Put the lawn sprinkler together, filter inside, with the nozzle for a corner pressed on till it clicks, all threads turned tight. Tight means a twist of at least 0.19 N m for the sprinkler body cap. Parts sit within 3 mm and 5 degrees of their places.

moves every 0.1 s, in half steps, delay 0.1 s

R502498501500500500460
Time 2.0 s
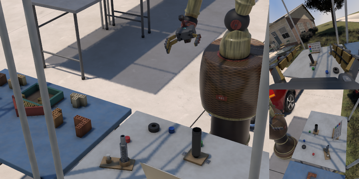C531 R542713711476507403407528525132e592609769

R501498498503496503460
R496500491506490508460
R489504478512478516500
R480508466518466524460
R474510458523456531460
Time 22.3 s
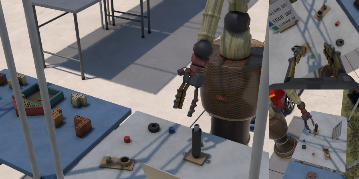C531 R538757645471593475449507586077e595612721

R422556588512514478500
R423558584512514480500
R424562581514514481500
R427568577516514481500
R435572569516514481500
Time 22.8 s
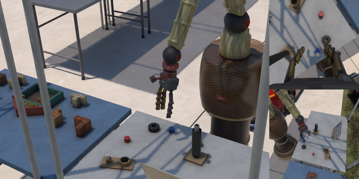C531 R517774667488599489462506592077e572618717

R444574559515514483500
R461560543511512489500
R480540526508508494500
R495518511
R501502504502500501500
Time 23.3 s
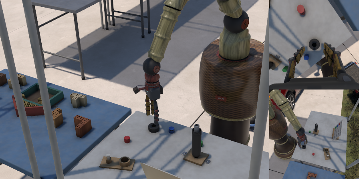C531 R506790678500600499472501596077e553632714

hold
R502496501
hold
hold
R502496499
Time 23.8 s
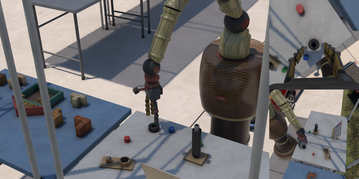C531 R506790679500600500471500596077e553633714

R505496497
hold
R504498499
hold
hold
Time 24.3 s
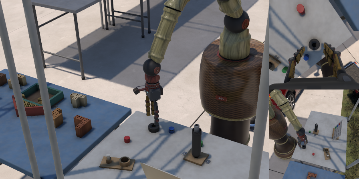C531 R506790678500600500471500596077e553633714

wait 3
R502506501
R502518501
R503536503
R501548502500500500489
R501548502
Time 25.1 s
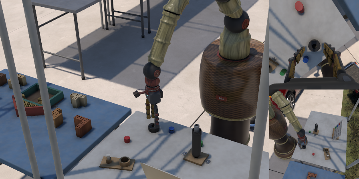C531 R506796678500600500471500596077e551636712

R502538501
R504524501
R504512501
hold
hold
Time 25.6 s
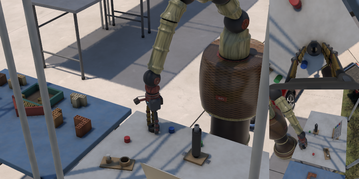C531 R506804678500600500471500596066e547643710

R502496501500500500480
hold
hold
hold
hold
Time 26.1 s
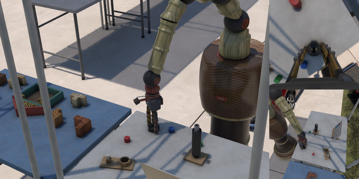C531 R506804678500600500471500596055e547643710

hold
hold
hold
R502486501
R504474501
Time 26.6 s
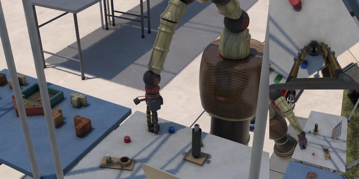C531 R506804678500600500471500596054e547643710

R507450496499496502500
R516432488500492500500
R528414473500486500500
R542410462501480498500
R554412448501476498500
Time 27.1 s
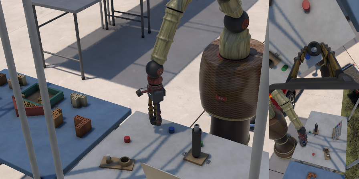C531 R510788674499600500464500593054e554633712

R560418440500476500500
R566424435500476500500
R567428431501474498500
R569430430501474498500
R570434428501476498500
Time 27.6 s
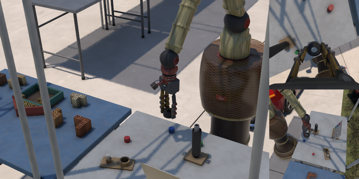C531 R526768658499600500444499583054e571621711

R570438426499476498500
R567444423499476498500
R563456422499476498500
R558468425499478498500
R543480443499484498500
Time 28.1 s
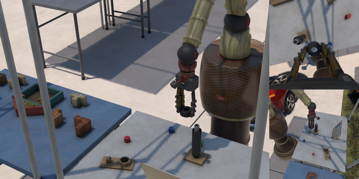C531 R544755638499600500428499569054e584616707

R527490464498490499500
R511494484498496499500
hold
hold
hold
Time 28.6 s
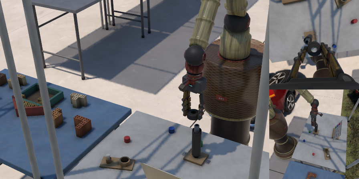C531 R549753630500600500423500564054e587616703

hold
hold
hold
R497496503
R496496505
hold
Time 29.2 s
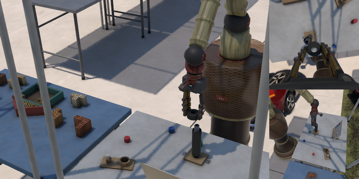C531 R549753630500600500423500564054e587617703

hold
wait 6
R502498492500502500500
R507502481
R511504468500504500500
R513508462
